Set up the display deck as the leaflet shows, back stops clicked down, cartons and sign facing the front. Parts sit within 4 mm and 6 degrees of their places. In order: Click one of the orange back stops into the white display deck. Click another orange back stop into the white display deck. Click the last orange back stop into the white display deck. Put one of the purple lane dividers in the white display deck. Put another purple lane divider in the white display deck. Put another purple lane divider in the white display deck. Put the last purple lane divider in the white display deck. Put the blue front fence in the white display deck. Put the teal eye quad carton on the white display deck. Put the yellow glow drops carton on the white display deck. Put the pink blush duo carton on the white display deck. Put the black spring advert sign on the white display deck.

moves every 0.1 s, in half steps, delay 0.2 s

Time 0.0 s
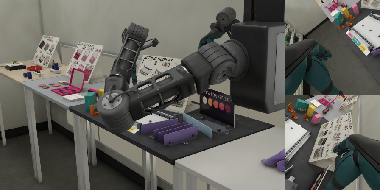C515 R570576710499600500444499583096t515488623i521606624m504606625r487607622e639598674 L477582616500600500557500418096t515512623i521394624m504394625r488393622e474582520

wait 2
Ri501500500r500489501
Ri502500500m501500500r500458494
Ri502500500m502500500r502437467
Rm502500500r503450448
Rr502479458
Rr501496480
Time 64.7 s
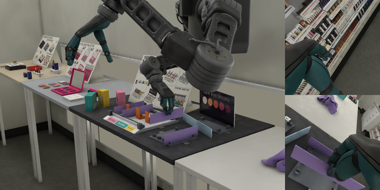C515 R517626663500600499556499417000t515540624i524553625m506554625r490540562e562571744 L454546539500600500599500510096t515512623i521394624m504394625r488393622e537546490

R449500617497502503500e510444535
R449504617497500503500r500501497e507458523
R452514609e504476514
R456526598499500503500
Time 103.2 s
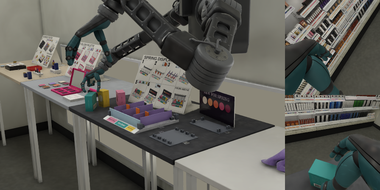C515 R417627775495590457401501513062t515508625i524585625m507585626r490540566e513545755 L454546539500600500599500510096t515512623i521394624m504394625r488393622e537546490

R498516494501502502500
R494532492502504504500
R496540491
R498534496
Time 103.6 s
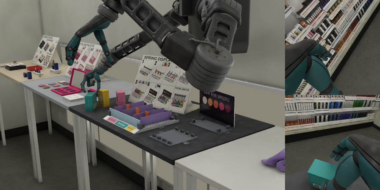C515 R417628775495591458401501514062t515508625i524585625m507585626r490540566e513545755 L454546539500600500599500510096t515512623i521394624m504394625r488393622e537546490

R500520500
hold
hold
hold
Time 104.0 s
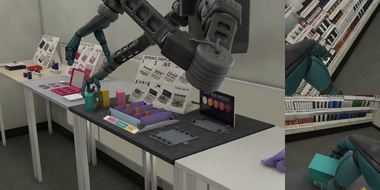C515 R417635774493591458401499515062t515508625i524585625m507585626r490540566e510550751 L454546539500600500599500510096t515512623i521394624m504394625r488393622e537546490

Rt500505500i500495500m500495500
hold
Ri500495500m500495500
Rt500504500i500495500m500495500
Ri500495500m500494500
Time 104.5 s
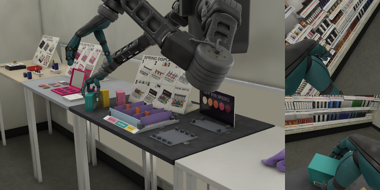C515 R416635774493591458401499515054t515512625i524581625m507581626r490540566e510550751 L454546539500600500599500510096t515512623i521394624m504394625r488393622e537546490

Rt500504500i500495500m500494500
Rt500504500i500495500m500494500
Rt500504500i500495500m500499500
Rt500505500i500495500
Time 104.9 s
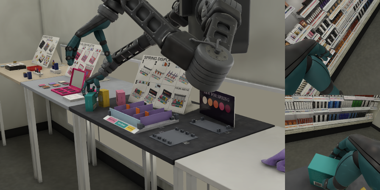C515 R416635774493591458401499515044t515516625i524575625m507575626r490540566e510550751 L454546539500600500599500510096t515512623i521394624m504394625r488393622e537546490

Rt499500500i500498500
Rt500506499i499497500m500495499
Rt501513498i499494499m499492498r500500497
Rt501518496i499491498m499490497
Rr500500497
R500488500t501519496i499490498m500490497r500500497
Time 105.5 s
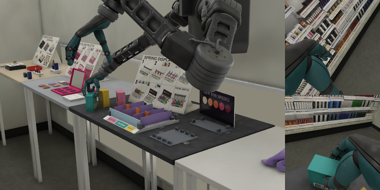C515 R416635774493591458401499515038t515519625i524571626m506572625r490540564e510550751 L454546539500600500599500510096t515512623i521394624m504394625r488393622e537546490

R503464497
R514442488502494499500r500500497
R534432467502486499500i499491498r500501497
R553438441502480499500
